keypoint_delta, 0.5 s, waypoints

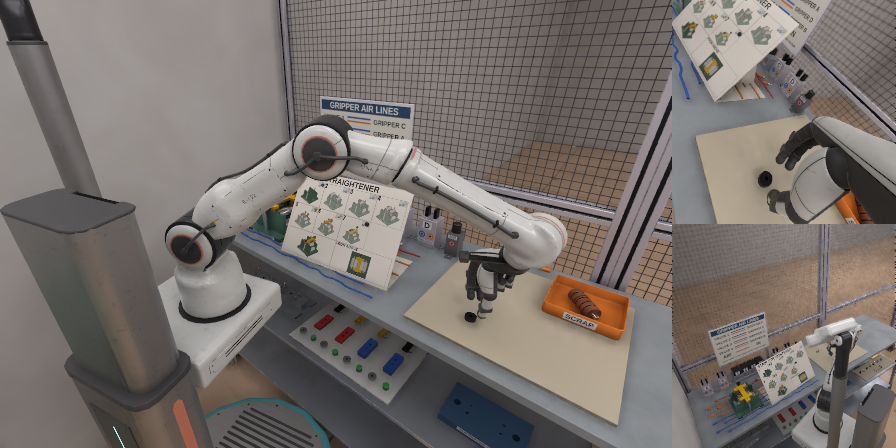R 348 566 668, -1 100 1, 14 0 99, 44, tips 21 34 177, 33 99 178, 9 99 178, -14 57 94, -30 56 84. Base. Camera 640, -1 45 89, 100 2 0

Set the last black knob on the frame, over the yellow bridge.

R489543505499499496500499505t500500500r500500500l500500500 B500500500
